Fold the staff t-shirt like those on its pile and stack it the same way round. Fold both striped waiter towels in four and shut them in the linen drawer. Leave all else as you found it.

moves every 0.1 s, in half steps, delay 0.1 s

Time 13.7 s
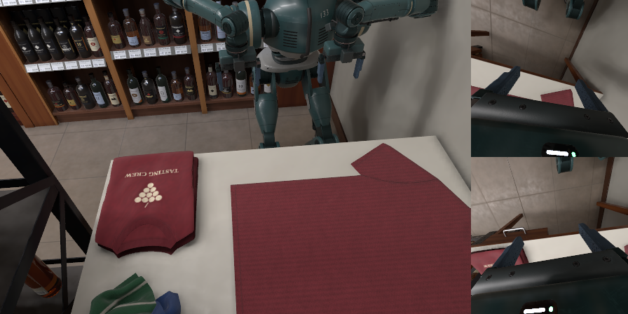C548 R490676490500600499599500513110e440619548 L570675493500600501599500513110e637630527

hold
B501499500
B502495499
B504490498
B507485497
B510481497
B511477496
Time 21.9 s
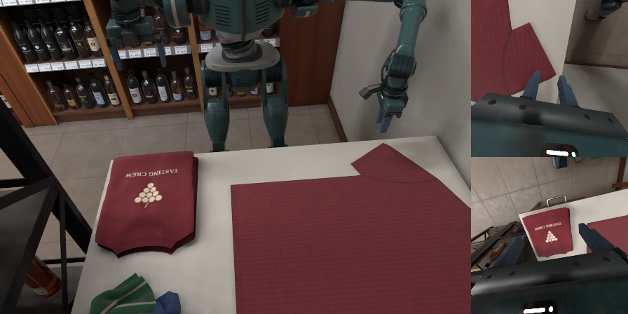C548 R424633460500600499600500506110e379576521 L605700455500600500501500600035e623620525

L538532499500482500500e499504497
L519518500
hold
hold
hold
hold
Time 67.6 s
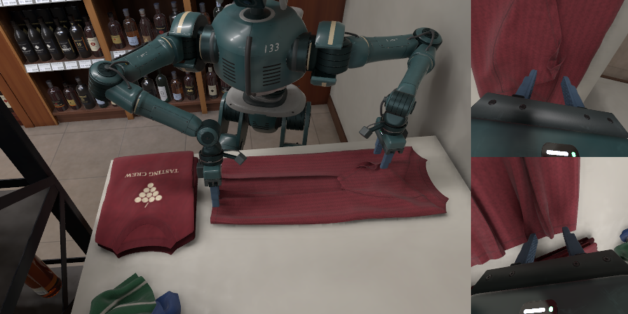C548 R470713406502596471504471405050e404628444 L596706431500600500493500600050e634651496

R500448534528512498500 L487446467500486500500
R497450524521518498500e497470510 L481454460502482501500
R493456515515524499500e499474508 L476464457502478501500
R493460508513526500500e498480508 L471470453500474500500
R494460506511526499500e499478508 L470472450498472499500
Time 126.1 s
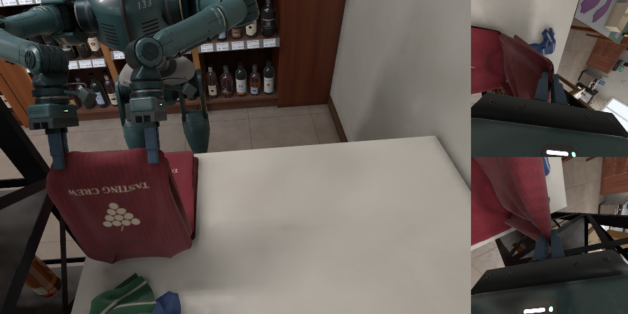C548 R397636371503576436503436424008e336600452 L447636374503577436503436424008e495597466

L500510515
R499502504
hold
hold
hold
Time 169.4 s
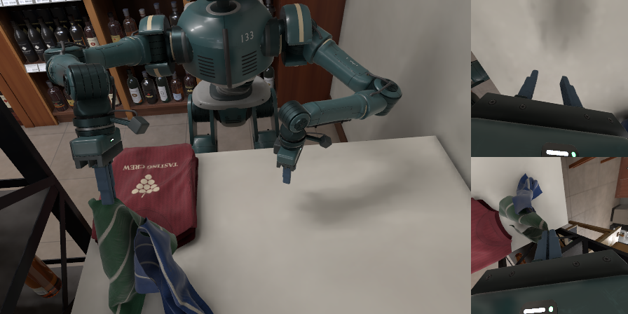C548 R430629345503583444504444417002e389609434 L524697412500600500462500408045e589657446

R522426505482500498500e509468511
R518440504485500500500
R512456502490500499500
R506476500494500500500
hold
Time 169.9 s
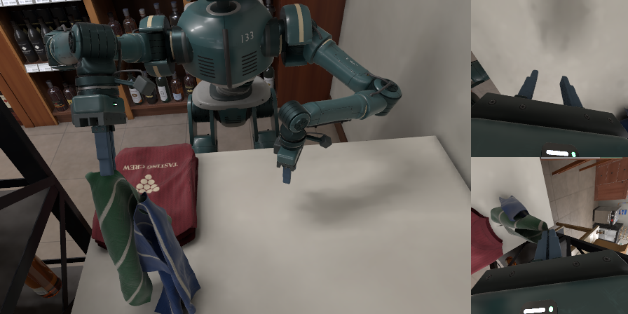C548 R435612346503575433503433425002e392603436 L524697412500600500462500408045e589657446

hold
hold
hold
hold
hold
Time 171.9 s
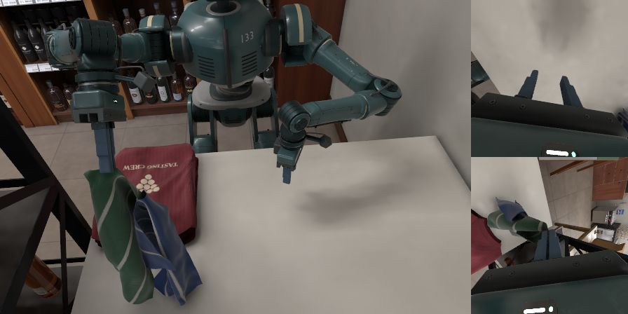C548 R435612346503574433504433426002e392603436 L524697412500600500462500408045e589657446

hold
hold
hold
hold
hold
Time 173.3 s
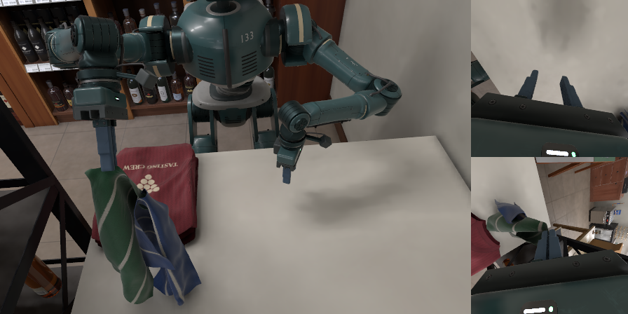C548 R438609345503572430503430428002e394602435 L524697412500600500462500408045e589657446

R529468488488500498500
R521476492490500499500
R510486495
hold
hold
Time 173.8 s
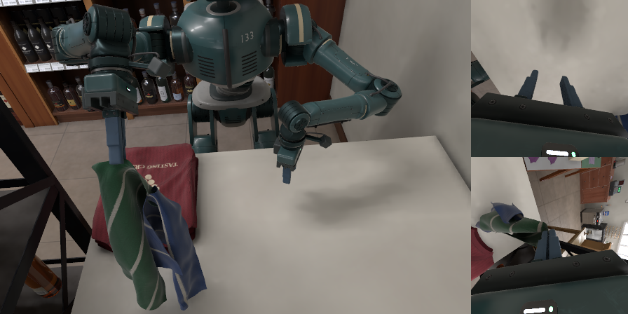C548 R443604343503567426503426433002e398600435 L524697412500600500462500408045e589657446

hold
hold
B499501500
B499506500
B499512500
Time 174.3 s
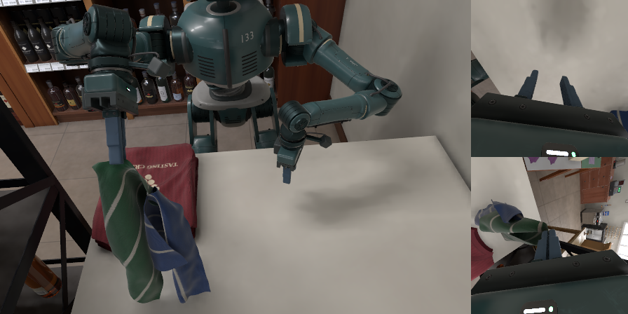C548 R443604343503567426503426433002e399600435 L524697412500600500462500408045e590657446

B499519499
B498525499
B497529499
B497532499
B497534499
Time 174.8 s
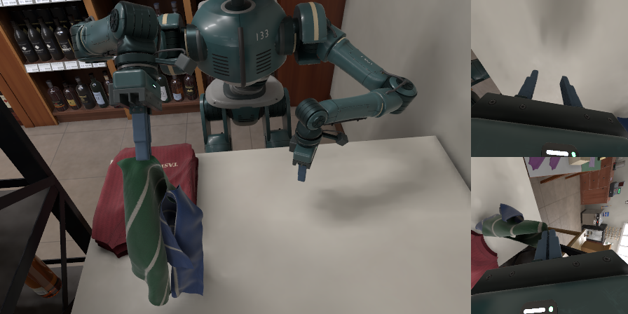C548 R457604345503567426503426433002e412600437 L538697414500600500461500408045e603657448

B497535499
B497534499
B497531499
B497528499
B498524500
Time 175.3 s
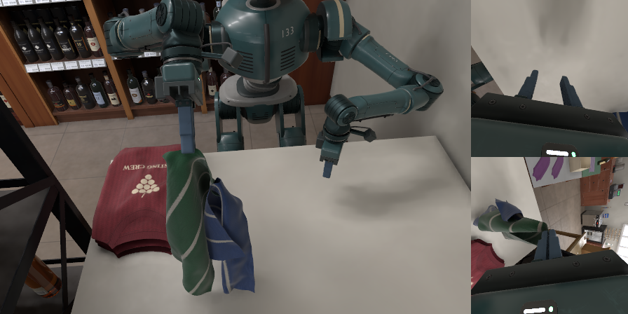C548 R474604347503567426502426433002e429600440 L555697416500600500461500408045e620657450

B498518500
B499512500
hold
hold
hold
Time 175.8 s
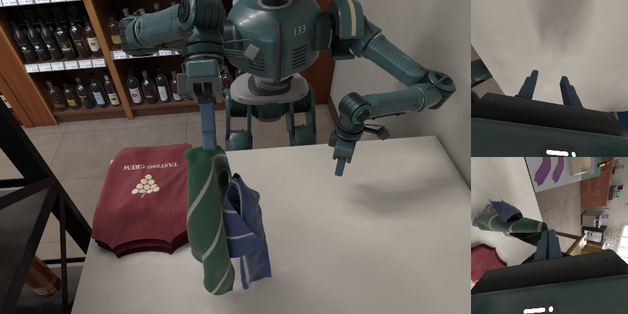C548 R479604348503567426502426433002e435600441 L561697417500600500461500408045e626657451

hold
R502500501
hold
hold
hold
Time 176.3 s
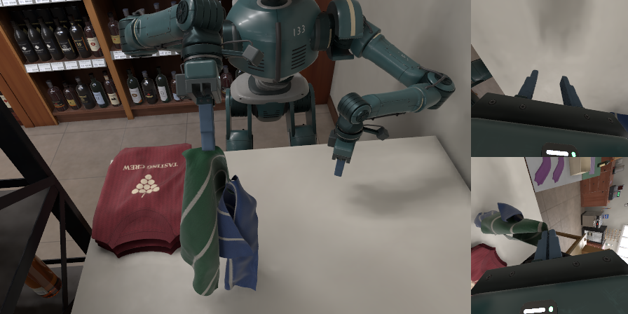C548 R479604348503567426502426433002e435600441 L560697417500600500461500408045e626657451

hold
hold
hold
hold
hold
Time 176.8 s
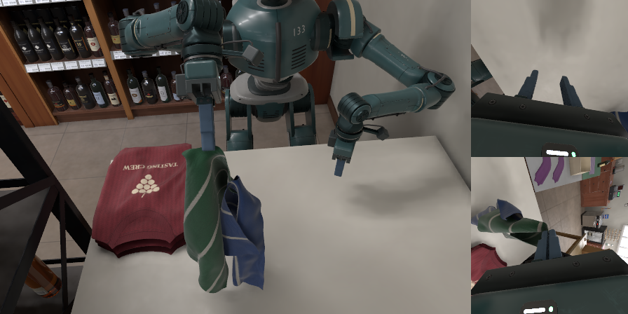C548 R479604348503567426502426433002e435600441 L560697417500600500461500408045e626657451

hold
hold
hold
hold
hold
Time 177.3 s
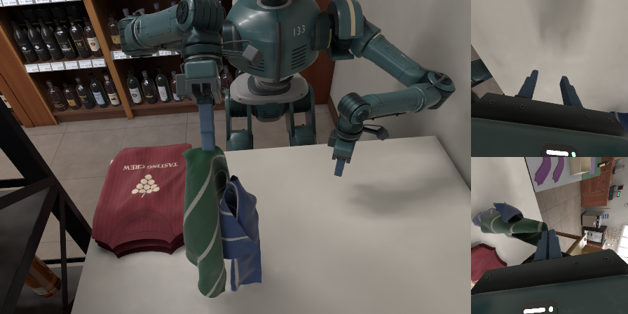C548 R479604348503567426502426433002e435600441 L560697417500600500461500408045e626657451

hold
hold
hold
hold
hold
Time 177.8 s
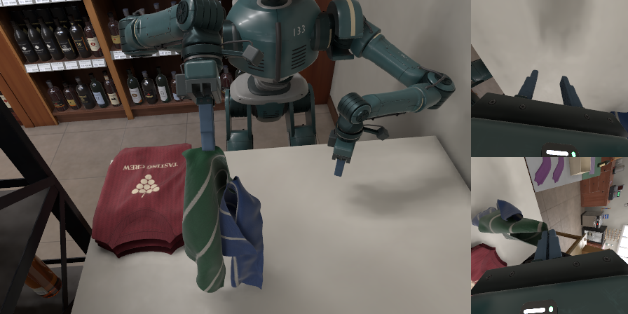C548 R479604348503567426502426433002e435600441 L560697417500600500461500408045e626657451

hold
hold
hold
hold
hold
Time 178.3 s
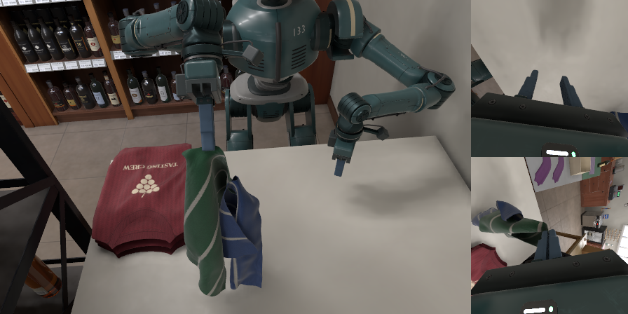C548 R479604348503567426502426433002e435600441 L560697417500600500461500408045e626657451

hold
hold
hold
hold
hold
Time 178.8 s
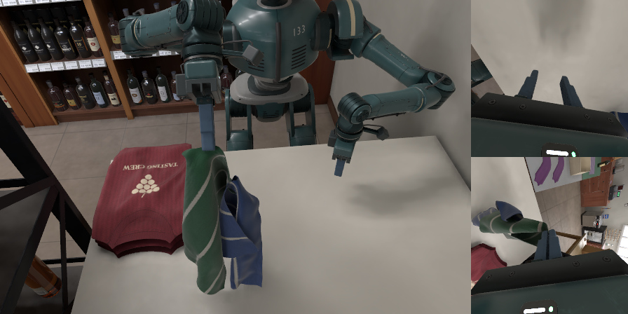C548 R479604348503567426502426433002e435600441 L560697417500600500461500408045e626657451

hold
hold
hold
hold
hold
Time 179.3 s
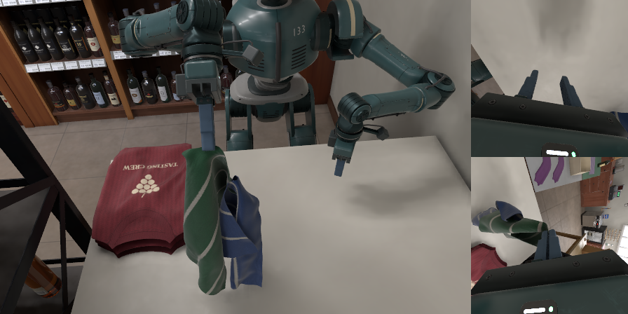C548 R479604348503567426502426433002e435600441 L560697417500600500461500408045e626657451

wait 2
R510500507502500501500
R520500517504500501500
R533498527506500500500
R542498534508500501500
R545500535508498501500
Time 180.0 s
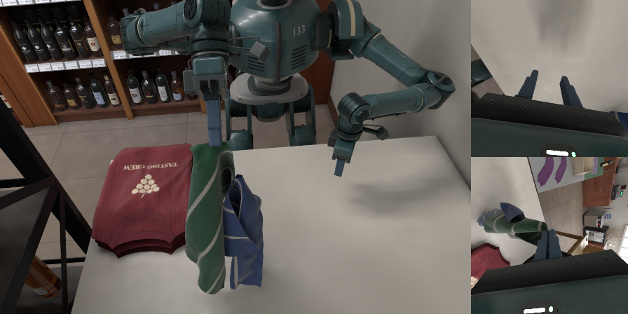C548 R484604352503570428503428430002e437598441 L560697417500600500461500408045e626657451

R545500537508498501500
R541502542511500499500
R534506546513500500500
R528508551514500502500
R523510553516500501500
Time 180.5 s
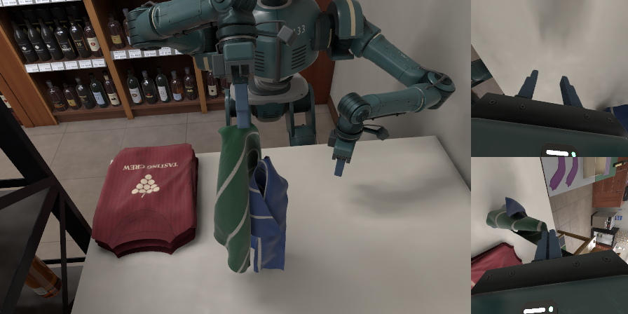C548 R495605363503576435503435424002e441595441 L560697417500600500461500408045e626657451

R520510557516500501500
R518512556516500501500
R518512556516500501500
R520512555516500501500
R520512555516500501500
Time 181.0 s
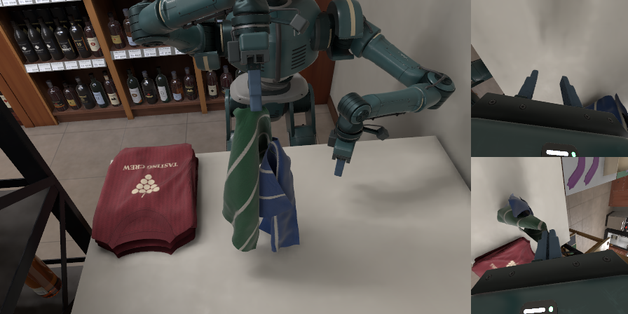C548 R501608380502586449504449414002e442593442 L560697417500600500461500408045e626657451

R518512554516500501500
R515508545512500502500
R511506533508500501500
R507504517
R501500504
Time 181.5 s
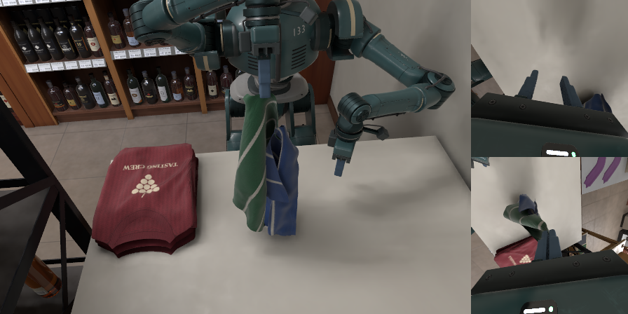C548 R505610390502590457504457410002e443593443 L560697417500600500461500408045e626657451

R500500500502500501500
hold
hold
hold
hold
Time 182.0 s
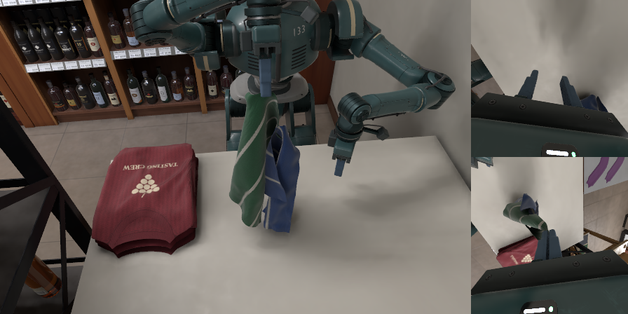C548 R505610390502591458504458409002e444593443 L560697417500600500461500408045e626657451

hold
R501498498
hold
hold
hold
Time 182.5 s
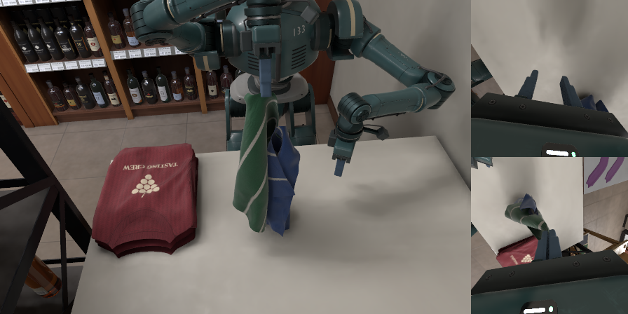C548 R505610390502591458504458409002e444592442 L560697417500600500461500408045e626657451

hold
hold
hold
hold
hold
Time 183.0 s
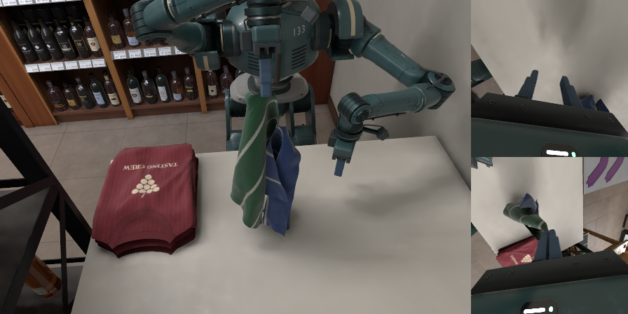C548 R505610390502591458504458409002e444592443 L560697417500600500461500408045e626657451

hold
hold
hold
hold
hold
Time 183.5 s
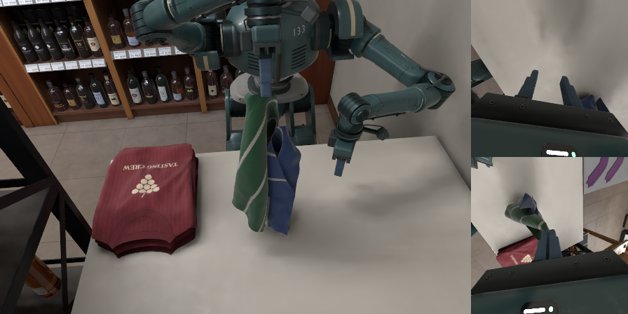C548 R505610390502591458504458409002e444592443 L560697417500600500461500408045e626657451

hold
hold
hold
hold
hold
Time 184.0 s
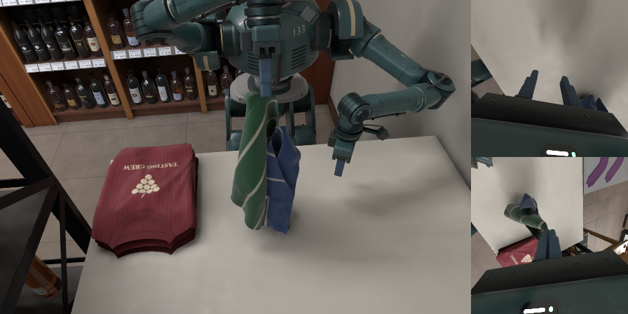C548 R505610390502591458504458409002e444592443 L560697417500600500461500408045e626657451

hold
L498498493500496506540
L494496486502494513540
L491496476503490522540
L486494470502486528540
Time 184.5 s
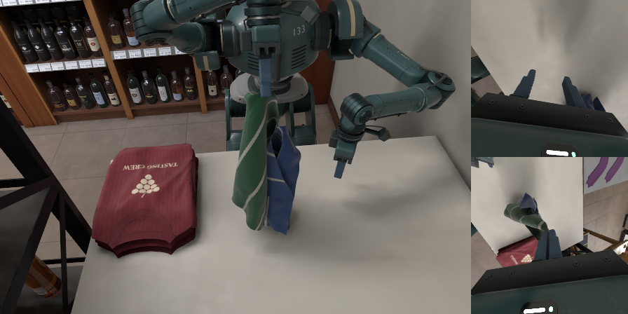C548 R505610390502591458504458409002e444592443 L559697414491600501465498406068e627658452

L486492466502486532540
L486492466502486532533
L487492467503484530500
L486492466503484530500
L486490466503486530500
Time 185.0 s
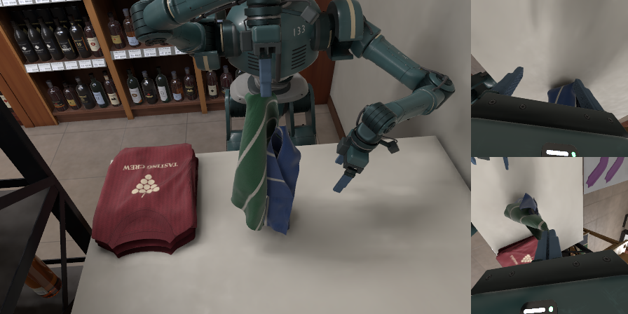C548 R505610390502591458504458409002e444592443 L556695405465594501479493402108e628662455

L485492468503486530500
L481492469502486532500
L478496470502488532500
L471500472504490533500
L462504475506492533500
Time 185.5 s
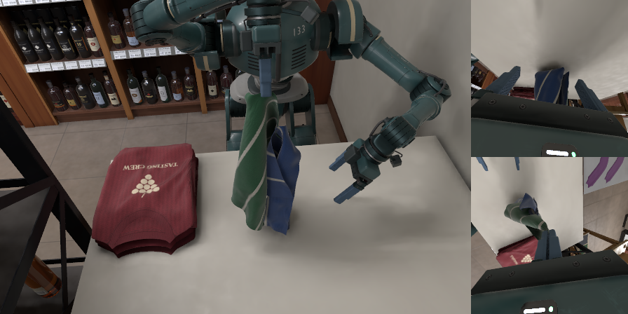C548 R505610390502591458504458409002e444592443 L551693397439579498494492400110e627667457

L459506477506494533500
L459506477504494533500
L459506477504494533500
L460504479507494532500
L468502483504494527500
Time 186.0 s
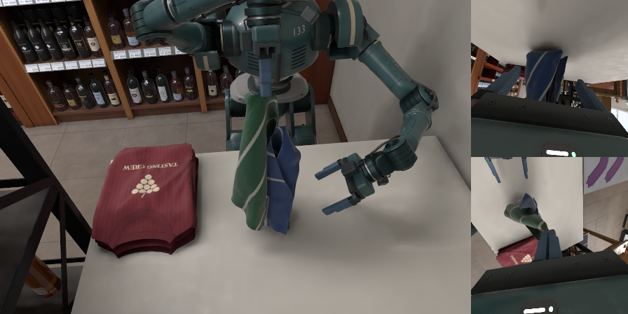C548 R505610390502591458504458409002e444592443 L539695390416555497502498400110e621676456

L477504486502496520500
L488502492501498511500
hold
hold
hold
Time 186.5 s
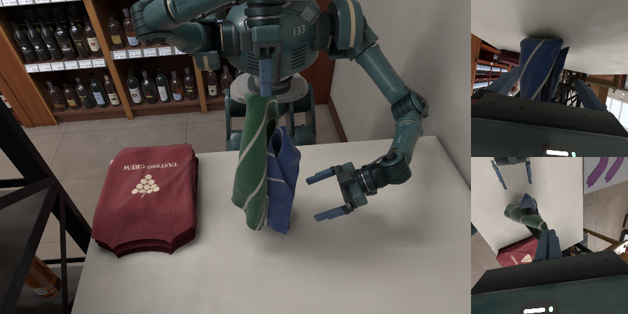C548 R505610390502591458504458409002e444592443 L535695388412547496504500400110e618679456

L492502506
L482502511
L469504518
L462506520
L457508516502500501500
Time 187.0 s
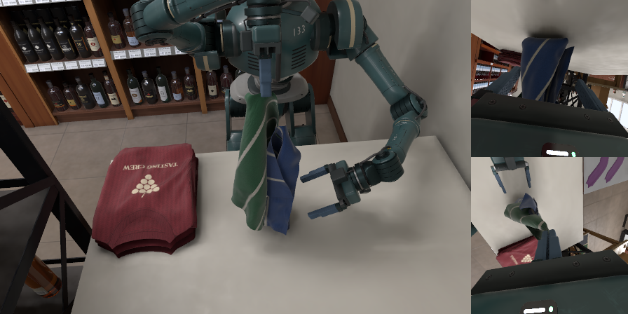C548 R505610390502591458504458409002e444592443 L530696391412547496504500400110e617680457

L453508508
L451508501
L453508498
L454508498
L457506497
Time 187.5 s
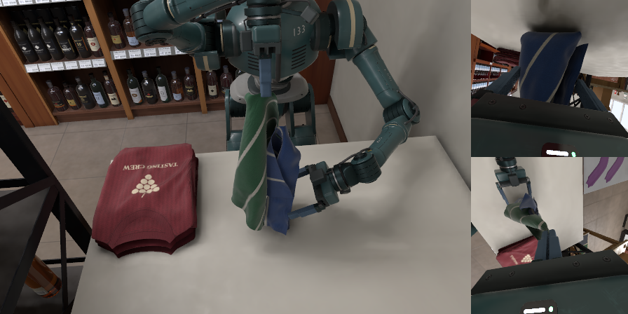C548 R505610390502591458504458409002e444592443 L517698392412547497504501400110e610682453

L463506497
L473504500
L485502500
hold
hold
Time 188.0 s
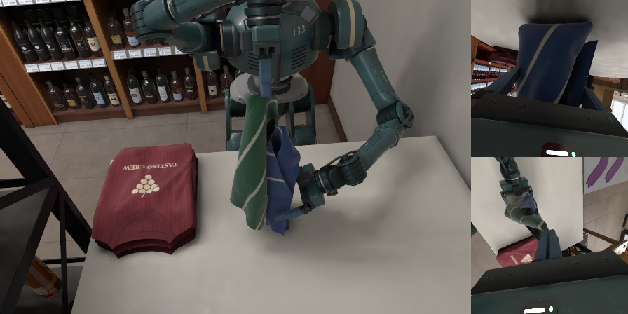C548 R505610390502591458504458409002e444592443 L511699392412547496504500400110e607683451

hold
hold
L502500501500500500460
L502500501500500500460
L500500500500500500460
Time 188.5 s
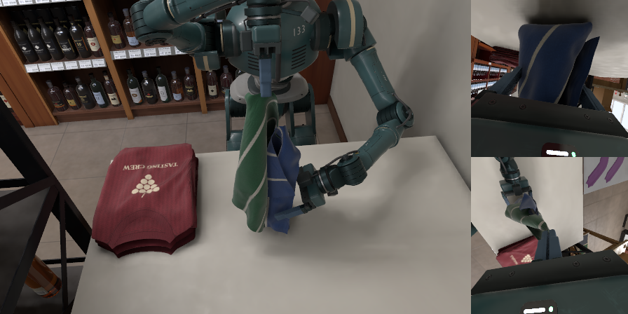C548 R505610390502591458504458409002e444592443 L511699392412547496504500400095e607683451

L500500500500500500460
L500500500500500500490
L500500500500500500490
L500500500500500500490
L500500500500500500460
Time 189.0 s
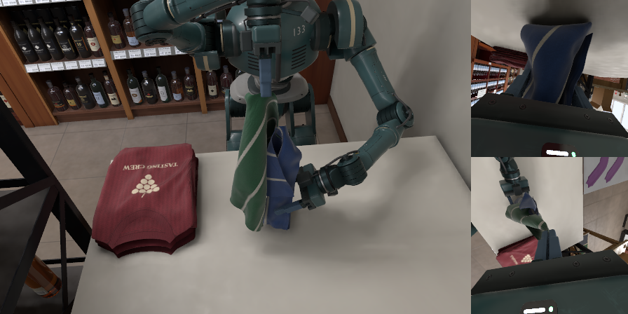C548 R505610390502591458504458409002e444592443 L511699392412547496504500400062e607683451

L500500500500500500490
L500500500500500500490
L500500500500500500490
L500500500500500500490
L500500500500500500490
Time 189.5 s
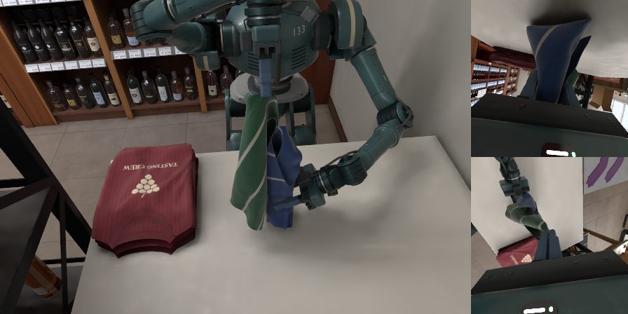C548 R505610390502591458504458409002e444592443 L511699392412547496504500400039e607683451

L500500500500500500490
L500500500500500500490
L500500500500500500490
L500500500500500500490
L500500500500500500490
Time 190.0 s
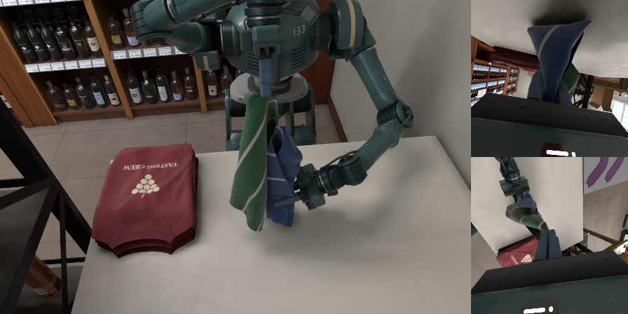C548 R505610390502591458504458409002e444592443 L511699392412547496504500400018e607683451

L500500500500500500491
L500500500500500500495
L500500500500500500495
hold
hold
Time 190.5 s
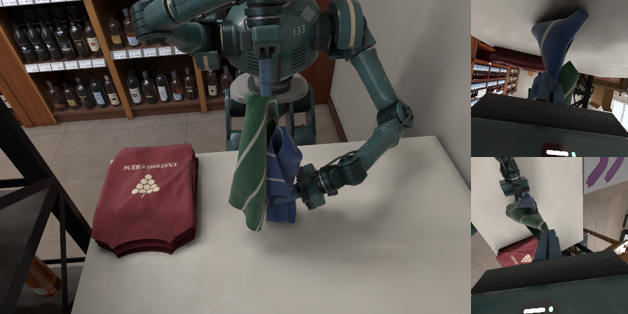C548 R505610390502591458504458409002e444592443 L511699392412547496504500400003e607683451

hold
hold
hold
hold
hold
